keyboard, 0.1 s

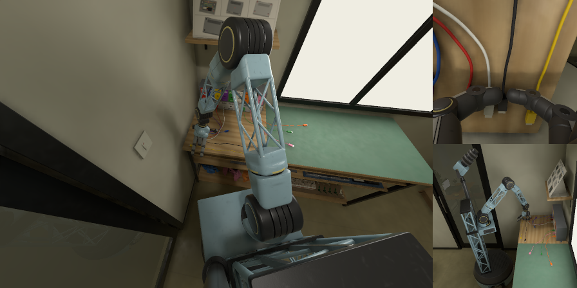R -111 844 622, -14 99 0, -15 -3 -99, 5, tips 0 -16 158, 30 125 157, 0 13 160, -30 125 157. Base. Camera 1627, 0 82 58, 100 0 0

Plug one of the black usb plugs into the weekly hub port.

> x5 middle 0 -1 0
